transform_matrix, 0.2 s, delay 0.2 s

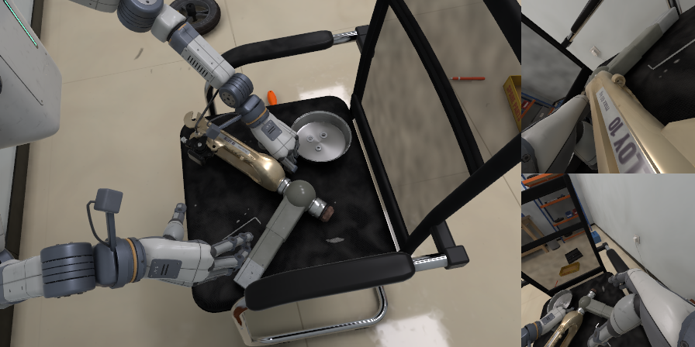R 361 -337 708, 40 67 -63, 79 -60 -13, 96, tips 15 -12 123, 21 106 124, 4 106 125, -13 107 122, -28 104 102. L 521 -94 431, 16 -5 -99, -54 83 -13, 15, tips 17 -26 106, 18 -68 107, 6 -44 74, -10 -40 67, -21 -39 60. Camera 426 -604 1312, 4 49 -87, 98 -20 -7
right matrix: 0.467 0.787 0.403 0.361 0.440 -0.602 0.666 -0.337 0.767 -0.134 -0.627 0.708; gripper: 0.096; thumb: 0.015 -0.012 0.123; index: 0.021 0.106 0.124; middle: 0.004 0.106 0.125; ring: -0.013 0.107 0.122; little: -0.028 0.104 0.102
left matrix: -0.825 -0.544 0.157 0.521 -0.557 0.829 -0.054 -0.094 -0.101 -0.132 -0.986 0.431; gripper: 0.015; thumb: 0.017 -0.026 0.106; index: 0.018 -0.068 0.107; middle: 0.006 -0.044 0.074; ring: -0.010 -0.040 0.067; little: -0.021 -0.039 0.060

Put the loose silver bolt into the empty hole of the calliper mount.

right matrix: 0.467 0.787 0.403 0.361 0.440 -0.602 0.667 -0.337 0.767 -0.134 -0.627 0.708
left matrix: -0.824 -0.544 0.158 0.521 -0.557 0.828 -0.054 -0.094 -0.101 -0.132 -0.986 0.426; ring: -0.010 -0.040 0.066
